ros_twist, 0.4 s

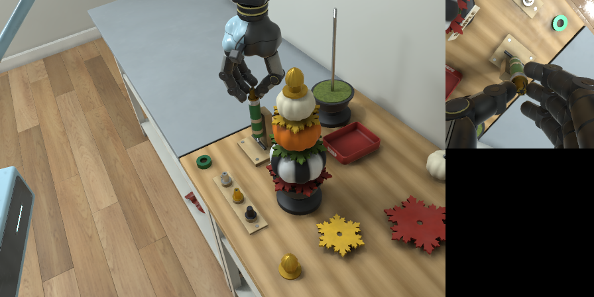R 629 423 195, -8 6 -100, -77 62 10, 11, tips 0 -16 175, 30 13 176, 0 18 178, -30 13 176. Camera 479 -327 730, 5 73 -68, 97 -21 -15

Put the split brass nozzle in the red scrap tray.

twist: {linear: {x: 0.002, y: -0.001, z: 0.030}, angular: {x: 0.00, y: 0.00, z: -0.02}}
gripper: {position: 0.000}
thumb: {thumb_x: 0.000, thumb_y: 0.000, thumb_z: 0.000}
index: {index_x: 0.000, index_y: -0.002, index_z: 0.000}
middle: {middle_x: 0.000, middle_y: -0.003, middle_z: -0.001}
ring: {ring_x: 0.000, ring_y: -0.003, ring_z: 0.000}
